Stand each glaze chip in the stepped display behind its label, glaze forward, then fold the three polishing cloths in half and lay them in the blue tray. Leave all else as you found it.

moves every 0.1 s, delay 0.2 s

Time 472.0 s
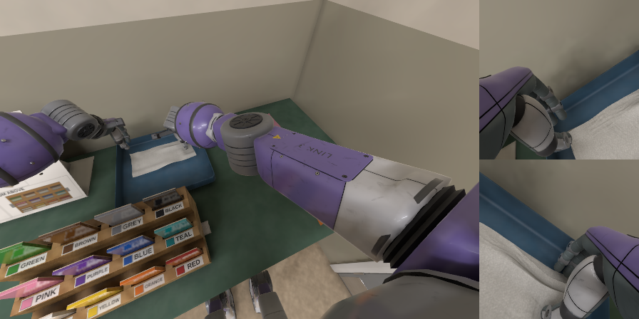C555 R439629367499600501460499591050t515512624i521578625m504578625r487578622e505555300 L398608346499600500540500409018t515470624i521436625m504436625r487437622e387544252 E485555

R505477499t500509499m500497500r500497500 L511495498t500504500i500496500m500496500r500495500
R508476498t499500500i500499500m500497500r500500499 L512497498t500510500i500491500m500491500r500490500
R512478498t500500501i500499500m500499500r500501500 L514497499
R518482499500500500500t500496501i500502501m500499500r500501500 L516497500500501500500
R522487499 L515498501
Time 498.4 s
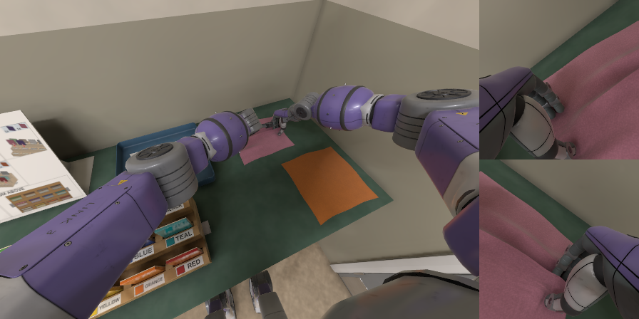C555 R544630386500600499463501593024t515527625i521566625m504566625r487567622e586547307 L500630369499600500537500407044t515482624i521423626m504424625r488424621e468560286 E485555

L501505496t500494500i500503500m500501500r500504500
R501506499i500503501 L501505495i500503499r500504500
Ri500501501m500500501r500497500 L502505495t500496500i500503499r500504500
R501505499t500504501i500497501m500496501r500494500 L502506495t500495500r500504500
R501505498t500504500 L501505496t500496500r500504500
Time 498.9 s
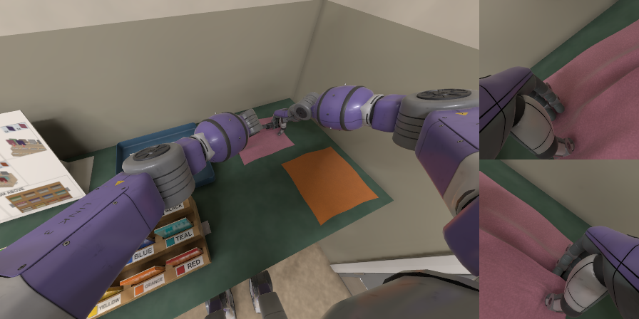C555 R544630386500600499463501593023t515528624i521566625m504566625r487567622e586547307 L500630368500600501537501407037t515476625i521423626m504427626r488431621e466560286 E485555

R502506496t500504500i500495500m500495500r500494500 L501505495t500496500m500501500r500504500
R503506495t500506500i500493500m500499500r500494500 L501506495t500496500m500501500r500504500
R503506494r500494500 L502506495t500496500m500501500r500504500
R503506494t500505500i500492499r500494500 L502505495m501501500r500504500
R503507494t500505499i500496498r500494500 L501505495t500497500m501501500r500504500
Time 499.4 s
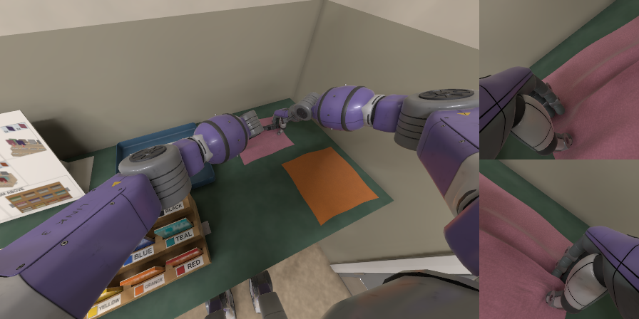C555 R544630385500600500463500593016t515532624i521562626m503565626r487558622e587547306 L501630366499600500537501407031t515470624i521427625m503421626r488437621e464561286 E485555

R503507494t499505499r500494499 L502505495t500497500m501501499r500504500
R503507493t499504500r500494499 L502505494t500497500m500501500r500504500
R504506493t500503500 L502505494t500498500m500501500r500504500
Rt500503500i500496499 Lt500499500m500501500r500505500
R503507496t500504500m501498499 L501505497t500499501m500501500r500505500
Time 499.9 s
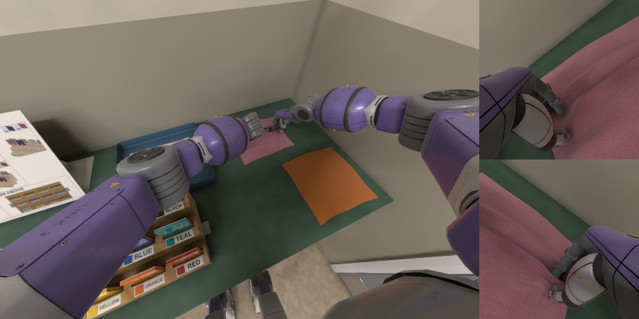C555 R544630384500600500463500593010t515539624i521564626m504565626r487549622e588547305 L502630364499600501537501407028t515463624i521427625m504415625r488444621e463562286 E485555

Rt500504500 L501506498m500501500r500505500
Rt500505500m500498499 Lt500499500i500499500m500501500r500505500
R502506497m500499500 L500505498t500497500m501500500
Rr500504501
Rt501507497i499494498m500496499r500511500
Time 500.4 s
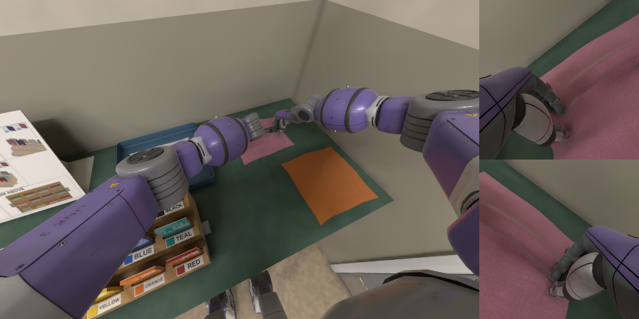C555 R544630383500600500463500593007t515543625i521562626m504568626r487547621e589547305 L502630364499600500537501407027t515460624i521426625m504412625r488451622e463562286 E485555

Rt502514493i499489497m500494498 Lt500496500
Rt502519491i499486496m500492498 Lt500496500m500501500
Lt500495500
Rt502516493 L499506500t501494498i500503500m500502501r499476501
Lt502487494i500508499m500505500r500470500
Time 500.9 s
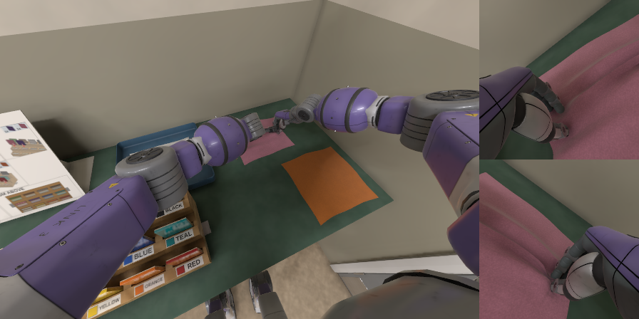C555 R544630383500600500463500593001t516547623i521562626m504565625r487558621e589547305 L502630364500600500537500407025t514458625i521425625m504411625r488453622e462562286 E485555

Lt503480491i500511498m500507500r500475499
Lt502485493
Li500508498m500506500r500498500
hold
hold
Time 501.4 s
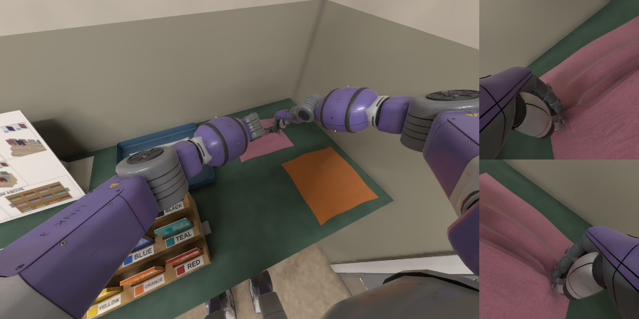C555 R544630383500600499463500593000t515548623i521562626m504564625r487558621e589546305 L502630364499600500537501407007t516444620i521430625m504414625r487424621e463562286 E485555

hold
Rt503521489i499484494m501494497 Lt502488494i499510498m500507500
R503505498t503523488i499483493 L500504498t502487493i499511498
R503504498 Lt502487492i499512497
Rm500494498 Lt502487492m500507499
L500503498
hold
R502503498 L500503498t502487493i500513497m500503500r500501500
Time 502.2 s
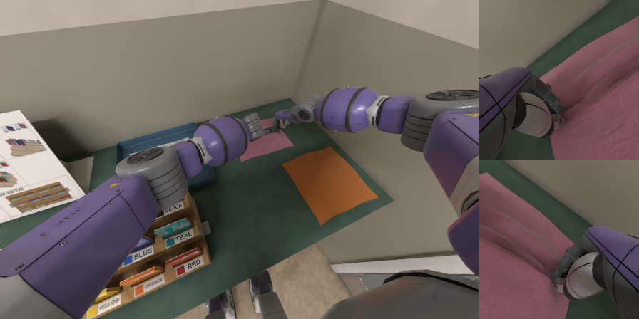C555 R544630383500600499463501593000t515549623i521562625m505564624r487558621e589546305 L502630364499600501537501407005t516443619i521430624m504417624r487424622e463562286 E485555

hold
Lt502487493
L500504498m500501500r500501500
R502504499 Lt502486493i499514497
hold
L500503499m500502500
Lr500501500
Li500516496
Lt502486492
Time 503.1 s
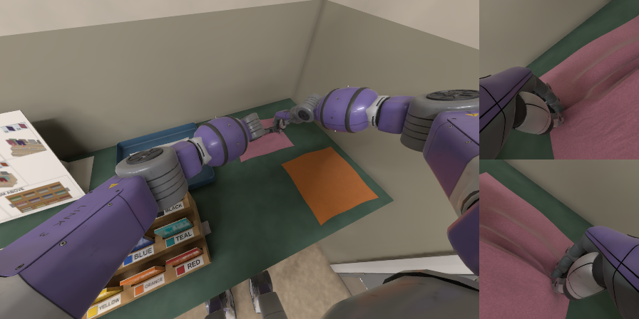C555 R544630383500600499463501593000t515549623i521562625m504564624r487558621e589546305 L502630364500600500537500407001t516441620i521429625m504423624r487426622e462562286 E485555

R502503499
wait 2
L497501505t501490495i499515497m500502501r500501500
L495499510t500506501i500511498m500505501r500503500
L494496512t499524505i500507500m500509501r500505500
L495495510t499530504i500504500m500508500r500505500
L496497508t499529503r500504500
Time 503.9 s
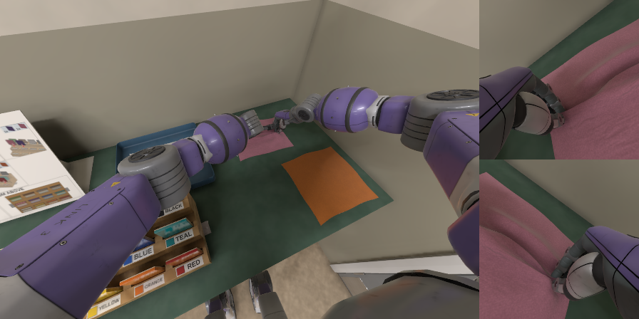C555 R544630383500600499463501593000t515549623i521562625m504564624r487558621e589546305 L501630366500600499537499407001t516445620i521431625m504426625r487429622e464561286 E485555

L497498506t500514500m500502500
L498499504t500504500
hold
hold
Lt500499500
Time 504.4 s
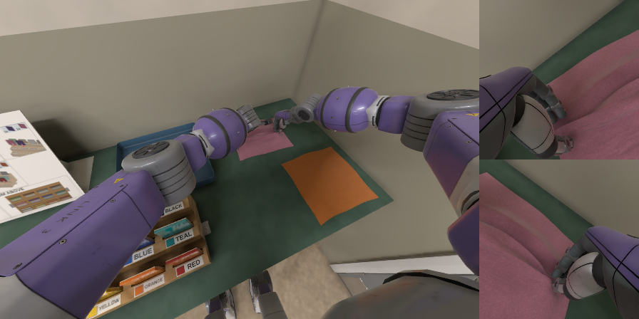C555 R544630383500600499463501593000t515549623i521562625m504564624r487558621e589546305 L499628370500600499537499407025t515474624i521434625m504433625r487433622e467559287 E485555

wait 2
L500502500
L499505502
L499507502
L500505501
L501503500
L500503500
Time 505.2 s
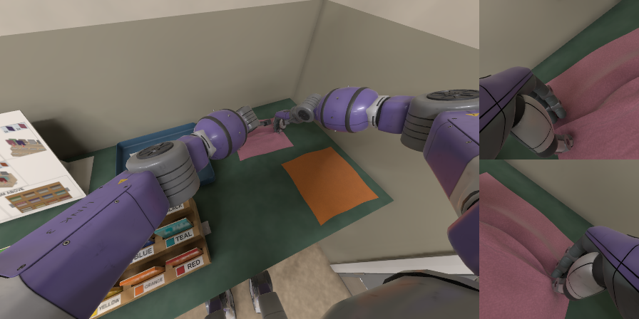C555 R544630383500600499463501593000t515549623i521562625m504564624r487558621e589546305 L498630370500600499537499407024t515473624i521434625m504433625r487433622e469559286 E485555

hold
Lt500499500r500501500
Lt500495499i500502500m500501500r500505500
Lt501491498i500504499
hold
L501502499t500495499m500501500r500502500
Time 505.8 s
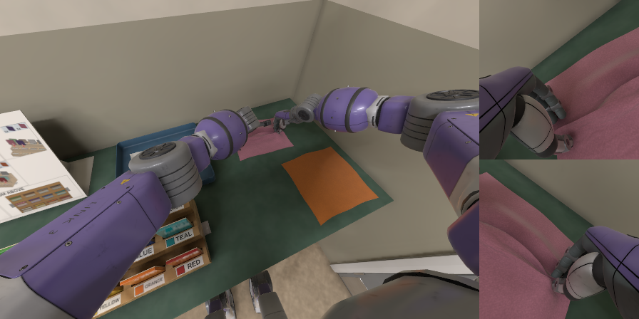C555 R544630383500600499463501593000t515549623i521562625m504564624r487558621e589546305 L498630371500600500537500407023t515472624i521435625m504434625r487436622e469559286 E485555

L501502499t500499500i500502500
Lt500502501
Lt500503501i500499501r500501500
hold
Lr500501500
Lr500501500
Lt500502500
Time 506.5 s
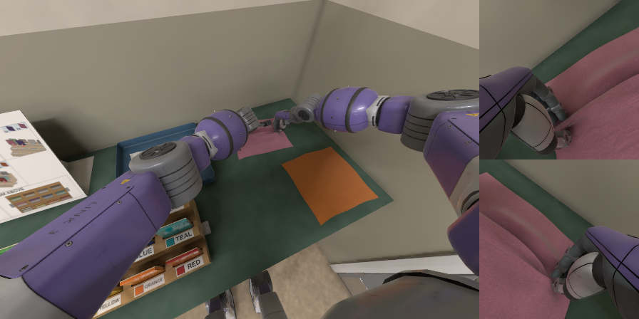C555 R544630383500600499463501593000t515549623i521562625m504564624r487558621e589546305 L498630371500600500537500407017t516468623i521438625m504435625r488440622e470559286 E485555

Lt500497500i500501500m500502500
L500503500t501489497i500506498m500505499
L500503501t502481494i500510497m500507498
L500502501t502482494i500510497m500507498r500501500
L500502502i500507498
L499502503i499508497m500504499r500502500
L498502503t500489496m500503500r500502500
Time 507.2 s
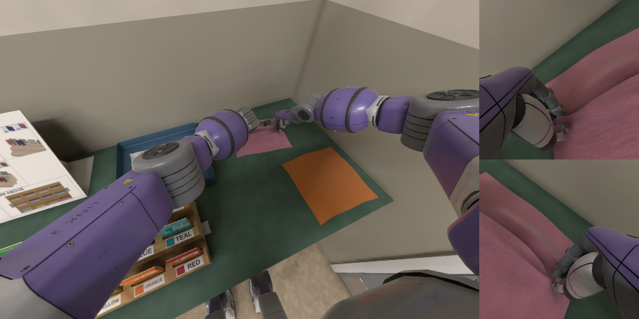C555 R544630383500600499463501593000t515549623i521562625m504564624r487558621e589546305 L498630371500600500537500407001t517457621i521442624m504440624r488441622e471559286 E485555

L498502503i500508497m500503499r500502500
L497502502m500503499r500502500
L497502502t501488495i500509497m500504499r500502500
hold
L498502501
